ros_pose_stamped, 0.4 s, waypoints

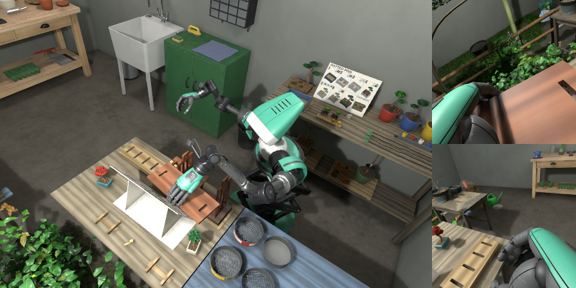R 551 -302 1118, 49 48 -73, 71 -70 2, 29, tips 15 25 124, 21 69 125, 4 69 126, -12 70 122, -28 72 109. L 683 282 1171, 12 -21 -97, -87 -49 0, 96, tips 15 19 119, 21 -112 120, 4 -111 122, -12 -111 119, -33 -110 98. Base. Camera 830 960 2112, -27 -67 -69, -95 30 9
right_pose: {position: {x: 0.5512, y: -0.3023, z: 1.1182}, orientation: {x: -0.856, y: -0.361, z: -0.344, w: 0.135}}
right_gripper: {position: 0.0292}
right_thumb: {thumb_x: 0.0150, thumb_y: 0.0249, thumb_z: 0.1243}
right_index: {index_x: 0.0213, index_y: 0.0686, index_z: 0.1254}
right_middle: {middle_x: 0.0044, middle_y: 0.0695, middle_z: 0.1255}
right_ring: {ring_x: -0.0123, ring_y: 0.0696, ring_z: 0.1219}
right_little: {little_x: -0.0278, little_y: 0.0717, little_z: 0.1091}
left_pose: {position: {x: 0.6830, y: 0.2820, z: 1.1708}, orientation: {x: 0.856, y: -0.503, z: 0.103, w: 0.060}}
left_gripper: {position: 0.0960}
left_thumb: {thumb_x: 0.0154, thumb_y: 0.0190, thumb_z: 0.1194}
left_index: {index_x: 0.0210, index_y: -0.1120, index_z: 0.1201}
left_middle: {middle_x: 0.0043, middle_y: -0.1114, middle_z: 0.1223}
left_ring: {ring_x: -0.0125, ring_y: -0.1112, ring_z: 0.1192}
left_little: {little_x: -0.0334, little_y: -0.1104, little_z: 0.0983}
base: {forward: 0.0000, left: 0.0000, turn_left: 0.000}

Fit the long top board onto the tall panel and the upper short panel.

right_pose: {position: {x: 0.5511, y: -0.3035, z: 1.1181}, orientation: {x: -0.856, y: -0.361, z: -0.345, w: 0.135}}
right_gripper: {position: 0.0295}
right_thumb: {thumb_x: 0.0151, thumb_y: 0.0242, thumb_z: 0.1236}
right_index: {index_x: 0.0213, index_y: 0.0685, index_z: 0.1254}
right_middle: {middle_x: 0.0044, middle_y: 0.0698, middle_z: 0.1255}
right_ring: {ring_x: -0.0123, ring_y: 0.0701, ring_z: 0.1219}
right_little: {little_x: -0.0277, little_y: 0.0718, little_z: 0.1091}
left_pose: {position: {x: 0.6826, y: 0.2808, z: 1.1722}, orientation: {x: 0.856, y: -0.503, z: 0.103, w: 0.059}}
left_thumb: {thumb_x: 0.0127, thumb_y: 0.0022, thumb_z: 0.1235}
left_index: {index_x: 0.0209, index_y: -0.1028, index_z: 0.1234}
left_middle: {middle_x: 0.0049, middle_y: -0.1032, middle_z: 0.1235}
left_ring: {ring_x: -0.0119, ring_y: -0.1057, ring_z: 0.1208}
left_little: {little_x: -0.0340, little_y: -0.1111, little_z: 0.0975}
base: {forward: -0.0113, left: -0.0870, turn_left: 0.215}
